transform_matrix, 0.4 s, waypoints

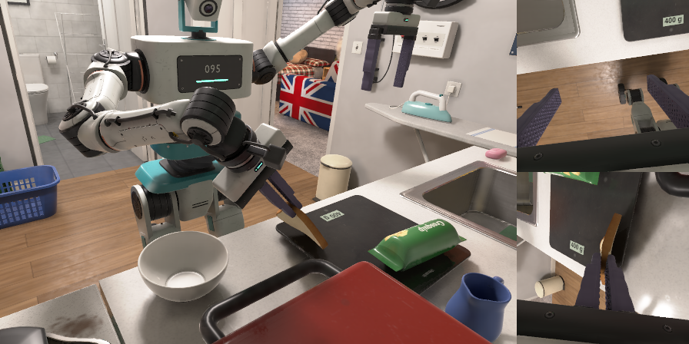R 604 -90 124, 0 67 -74, 0 -74 -67, 8. L 480 314 305, 0 0 -100, 0 -100 0, 128. Camera 996 -478 438, -72 56 -41, 59 80 6
right matrix: 1.000 0.005 0.000 0.604 0.004 -0.742 0.671 -0.090 0.003 -0.670 -0.742 0.124; gripper: 0.008
left matrix: 1.000 0.002 0.000 0.480 0.002 -1.000 -0.001 0.314 0.000 0.001 -1.000 0.305; gripper: 0.128

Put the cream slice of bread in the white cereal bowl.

right matrix: 1.000 0.003 -0.004 0.603 0.005 -0.741 0.671 -0.094 -0.001 -0.671 -0.741 0.130
left matrix: 1.000 0.001 0.000 0.481 0.001 -1.000 -0.001 0.314 0.000 0.001 -1.000 0.305
